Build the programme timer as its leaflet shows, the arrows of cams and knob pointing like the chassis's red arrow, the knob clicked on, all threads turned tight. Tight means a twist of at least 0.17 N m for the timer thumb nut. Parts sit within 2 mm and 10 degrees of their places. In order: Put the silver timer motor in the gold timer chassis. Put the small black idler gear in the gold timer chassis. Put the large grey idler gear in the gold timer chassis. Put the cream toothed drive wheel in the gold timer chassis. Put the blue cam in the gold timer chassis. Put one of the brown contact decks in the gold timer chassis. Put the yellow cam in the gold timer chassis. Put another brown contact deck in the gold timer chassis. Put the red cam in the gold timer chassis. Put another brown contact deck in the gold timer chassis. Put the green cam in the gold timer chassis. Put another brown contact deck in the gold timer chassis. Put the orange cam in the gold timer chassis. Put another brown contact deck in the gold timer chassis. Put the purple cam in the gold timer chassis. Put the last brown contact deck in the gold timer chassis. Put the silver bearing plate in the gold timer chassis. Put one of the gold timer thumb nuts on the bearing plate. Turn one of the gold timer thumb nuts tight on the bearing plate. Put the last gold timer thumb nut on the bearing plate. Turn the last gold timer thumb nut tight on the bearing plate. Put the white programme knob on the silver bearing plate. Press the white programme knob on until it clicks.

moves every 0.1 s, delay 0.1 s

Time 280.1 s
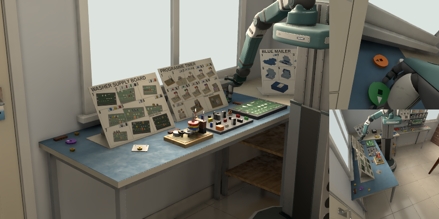C518 R592709949478598499494500600038t515511624i515583625m506544574e624584878

hold
Rt500506500i500494500
hold
hold
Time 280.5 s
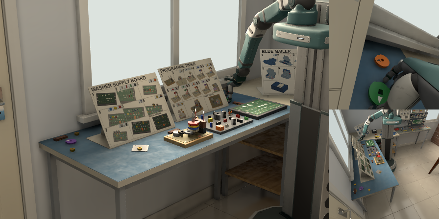C518 R592709949480598498492500600038t516511624i515583625m506544574e624584878

Rt500504500i500495500
Ri500495500
Rt500498500i499500500
Rt500502500i500497500
Rt500507499i500494499m500500497
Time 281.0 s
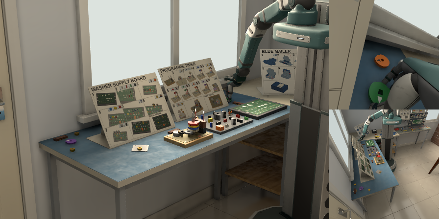C518 R592709949480598498492500600030t515515624i515577625m506544574e624584878

R500499500t500509499i501491499
R500491499t500510499i501491499m500500497
R500480500i501491499m500500497
R500471501i501491499m500500497
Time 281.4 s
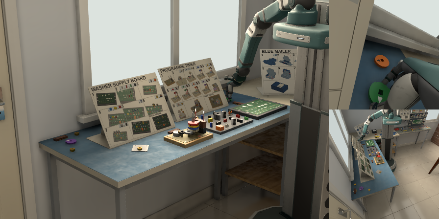C518 R592708949480598498492500600029t515516624i515576625m506544571e624582878

R500465498t501509499m500500497
R502457487m500500497
R504453474500499500500
R507463456500498500500m500500497
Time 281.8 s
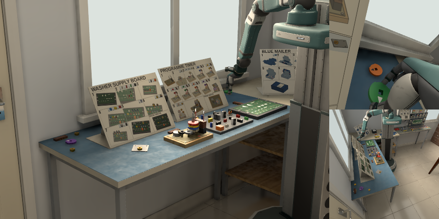C518 R592693947480598499492500600028t515517624i515576625m506544567e622564883

R510476443
R511484436499497500500m500500497
R511486435499497499500
R511486435499497500500
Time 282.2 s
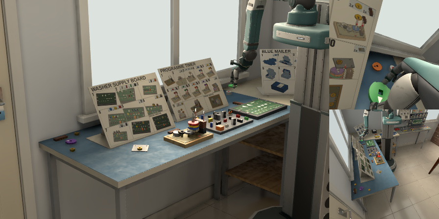C518 R596681926480598499489499599028t515517624i515576625m506544564e620544882

R511486435499497500500
R511486435499496500500
R510487436500495500500
R510488437500495500500
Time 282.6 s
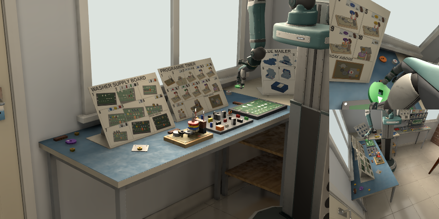C518 R602674898480598497484499599028t515517624i515576625m506544563e617536880

R509488443499495500500
R507491455499496500500
R504494469499497500500
R502498484
